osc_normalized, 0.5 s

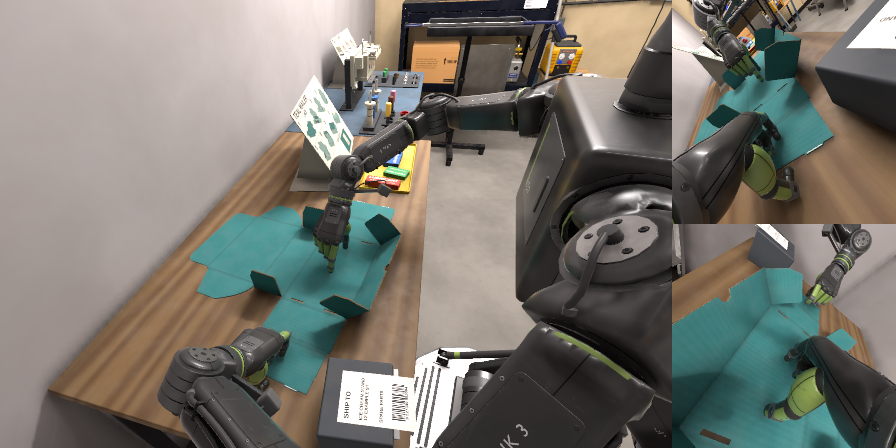R 452 -23 17, 1 0 -100, 1 100 0, 51, tips 15 2 125, 15 91 126, 6 44 74, -10 40 66, -21 39 60. L 455 284 -2, 0 -6 -100, 0 100 -6, 28, tips 16 -17 107, 16 -77 107, 6 -44 75, -10 -40 67, -21 -39 60. Base. Camera 204 490 592, 34 -70 -63, -92 -40 -5

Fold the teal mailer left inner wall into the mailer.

[-0.001, 0.002, 0.001, 0.000, 0.000, 0.000, -0.11, 0.000, 0.000, 0.000, 0.000, 0.000, 0.000, 0.000, 0.000, 0.000, 0.000, 0.000, 0.000, 0.000, 0.000, 0.000, 0.003, -0.108, 0.012, 0.000, 0.000, 0.000, 0.41, 0.000, 0.000, 0.000, 0.000, 0.000, 0.000, 0.000, 0.000, 0.000, 0.000, 0.000, 0.000, 0.000, 0.000, 0.000, 0.000, 0.001, 0.001]
